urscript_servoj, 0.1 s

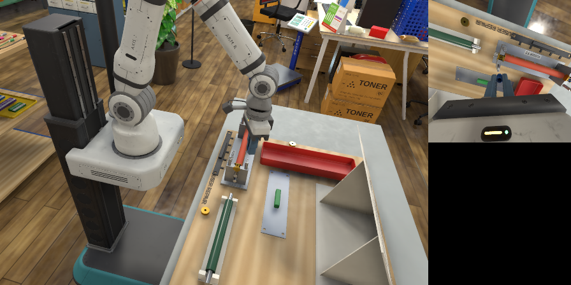R joints 1 9 129 0 42 -23, 437 -6 174, 1 1 -100, -37 93 0, 12. Torso joints 484. Base. Camera 439 -695 733, -13 77 -63, 97 23 7
servoj([0.0197, 0.1507, 2.2471, 0.0084, 0.7381, -0.4015])
rq_move(228)
set_torso([0.484])
set_base([0.000, 0.000, 0.0000])

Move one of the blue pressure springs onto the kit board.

servoj([0.0064, 0.2791, 2.1170, 0.0095, 0.7381, -0.3893])
rq_move(235)
set_base([0.000, 0.000, -0.0001])
